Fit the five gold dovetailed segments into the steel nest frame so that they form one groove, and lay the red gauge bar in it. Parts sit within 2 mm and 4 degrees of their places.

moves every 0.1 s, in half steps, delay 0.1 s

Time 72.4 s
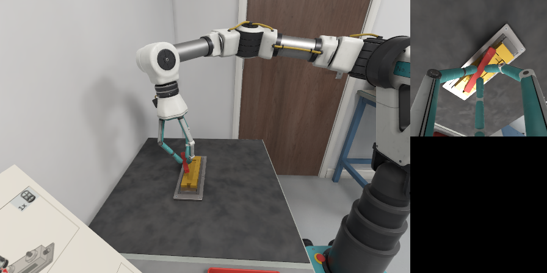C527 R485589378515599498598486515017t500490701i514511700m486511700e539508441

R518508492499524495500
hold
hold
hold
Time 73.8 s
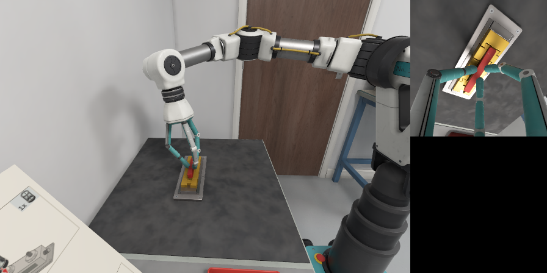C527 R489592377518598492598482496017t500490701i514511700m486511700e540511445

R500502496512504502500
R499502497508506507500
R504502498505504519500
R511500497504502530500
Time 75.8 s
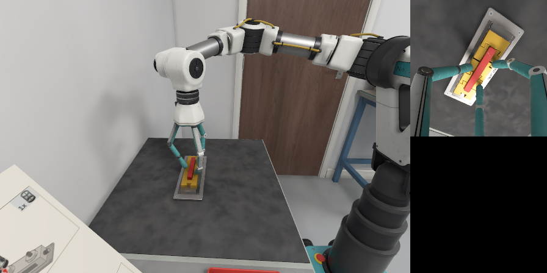C527 R490593377500600499600500493043t500482700i527517700m472518700e542505448

Rt500501500m501498500
hold
hold
R504480498
R506460497
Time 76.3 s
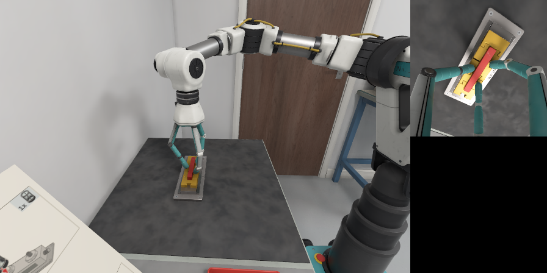C527 R490593377500600499600500493037t500485700i525515700m475514700e542505448

R524434498
R547416499
R579406499
R600406498e534444540
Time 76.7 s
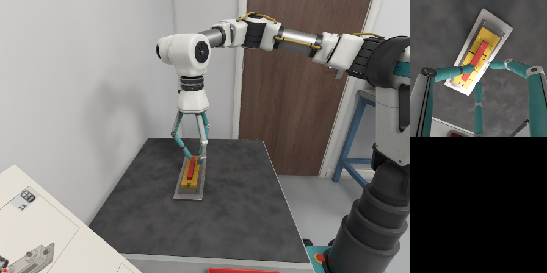C527 R494582377500600499600500493037t500485700i525515700m475514700e544501450

R600424498e531452534
R582446498
R552470498
hold
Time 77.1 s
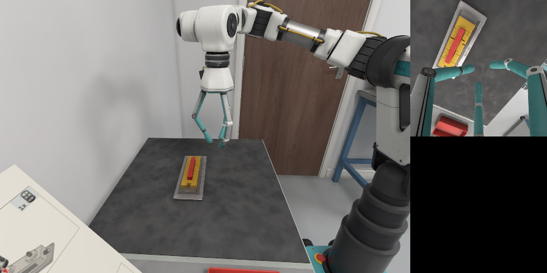C527 R510571377499600499600501493037t500485700i525515700m475514700e550492457

hold
hold
hold
hold
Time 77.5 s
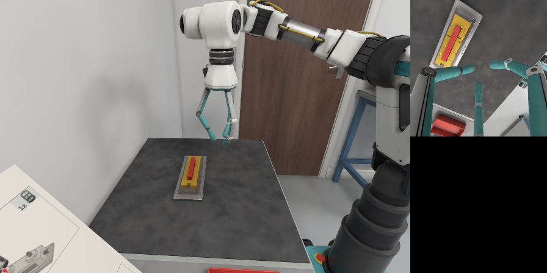C527 R511570377500600499600500493037t500485700i525515700m475514700e550491457

hold
hold
hold
hold
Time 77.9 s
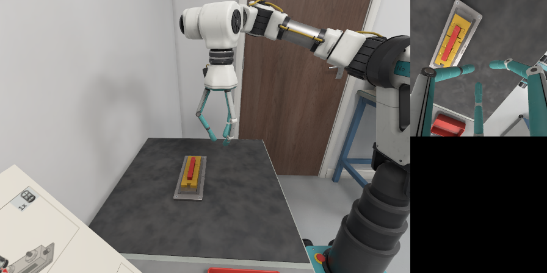C527 R511570377500600499600500493037t500485700i525515700m475514700e550491457

done
